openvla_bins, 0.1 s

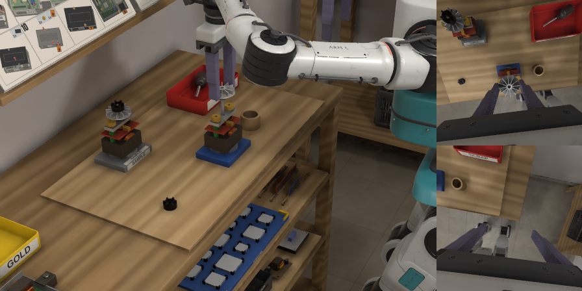R 303 -309 1863, 3 84 54, 46 -49 74, 128. L 8 -130 1643, 3 84 54, 50 -48 72, 57. Base. Camera 955, -3 -84 -54

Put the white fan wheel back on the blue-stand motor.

128 128 128 128 128 128 255 128 130 130 128 128 128 89 128 128 128
